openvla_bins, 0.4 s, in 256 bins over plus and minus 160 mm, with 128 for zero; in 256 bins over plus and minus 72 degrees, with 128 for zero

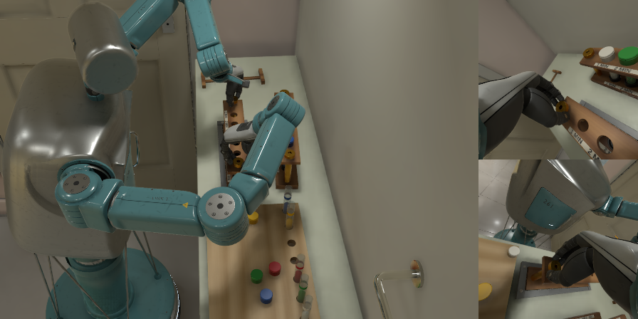R -3 5 1307, -2 69 72, -89 -34 31, 21, tips 16 29 124, 21 64 125, 4 65 125. L -16 -174 1480, 0 70 72, -31 68 -66, 23, tips 15 -27 124, 21 -66 125, 4 -66 125. Base. Camera 1066, 0 -70 -72

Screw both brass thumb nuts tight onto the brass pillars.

128 128 129 127 177 178 15 128 128 128 128 128 128 128 128 128 128 128 128 128 177 178 14 129 120 125 128 134 126 129 131 127 128 128 128
